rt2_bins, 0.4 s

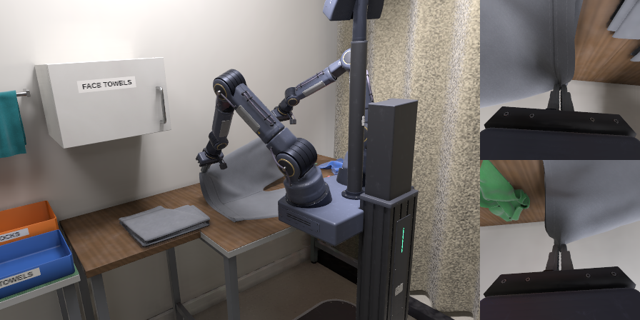R 601 -174 281, 66 -2 -75, 3 100 0, 4. L 613 242 153, 66 -3 -75, 4 100 0, 3. Base. Camera -787 1056 665, 77 -57 -28, -60 -80 -6

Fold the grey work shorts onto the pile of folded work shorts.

0 128 128 128 128 128 128 247 128 128 129 128 128 128 248 86 129 128
